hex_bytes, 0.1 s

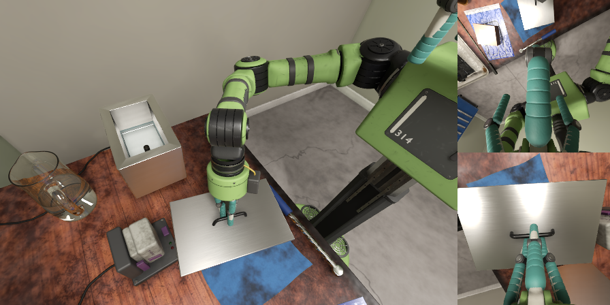R 28 476 185, 7 95 -31, -69 -18 -70, 13. L 241 96 195, 0 100 0, -53 0 85, 102. Camera 1552, 5 79 62, 100 -6 0

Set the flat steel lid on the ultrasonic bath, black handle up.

7758357277C47D88D1FFF800800800800800800000
